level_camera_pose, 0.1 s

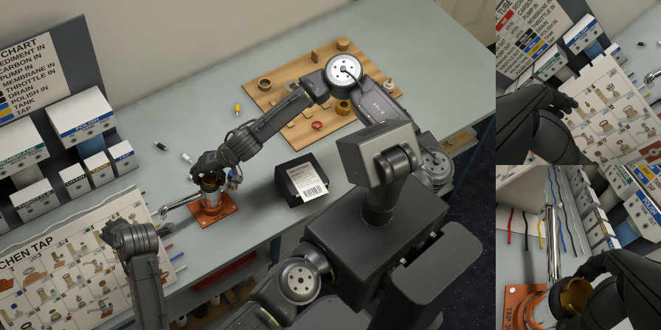R -94 1461 911, 2 100 -1, -99 2 16, 48, tips 12 9 104, 20 70 105, 6 70 105, -8 35 48, -18 34 43. L -261 1297 641, 0 100 0, 65 0 -76, 81, tips 13 10 103, 18 -89 104, 3 -90 105, -11 -90 102, -24 -88 86. Base. Camera 1597, 0 83 55, 100 -1 0
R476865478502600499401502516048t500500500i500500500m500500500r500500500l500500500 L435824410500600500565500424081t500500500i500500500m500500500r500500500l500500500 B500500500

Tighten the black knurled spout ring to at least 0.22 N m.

R476865478500600500433500574033t503515499i499491499m500492498r499501499l500501499
